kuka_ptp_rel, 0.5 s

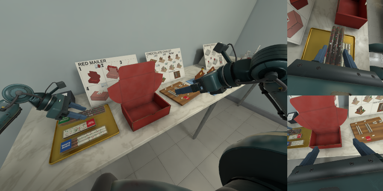R joints 0 70 40 143 -97 86 26, 370 -308 1052, 74 22 -64, 30 -95 2, 110. L joints 53 41 -39 95 -89 84 -41, 511 142 911, 10 -65 -75, -99 -15 0, 51. Torso joints 309. Base. Camera 112 -28 1252, 76 -26 -59, -33 -95 0

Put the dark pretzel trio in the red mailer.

R: PTP_REL {A1 0.01, A2 -0.03, A3 0.06, A4 0.04, A5 0.03, A6 0.05, A7 0.01}
L: PTP_REL {A1 5.49, A2 -12.46, A3 -8.02, A4 7.25, A5 -10.58, A6 -3.04, A7 20.94}
L: GRIP(43.4)
